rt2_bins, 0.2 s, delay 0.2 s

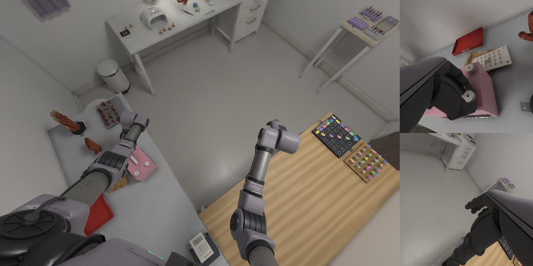R 597 -184 315, 0 0 -100, 100 0 0, 96, tips 15 -12 123, 26 105 124, 5 106 125, -16 106 122, -40 102 103. L 304 505 135, 0 0 -100, 100 0 0, 23, tips 16 -26 124, 22 -63 125, 5 -63 125, -12 -43 56, -28 -40 51. Base. Camera 212 21 1052, 34 14 -93, 38 -93 0

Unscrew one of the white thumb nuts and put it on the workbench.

0 128 128 128 128 128 128 0 128 128 128 128 128 128 128 128 128 128 128 128 128 128 128 128 128 128 127 128 49 169 128 127 128 128 129 128 128 128 128 128 128 130 128 129 130 128 128 128
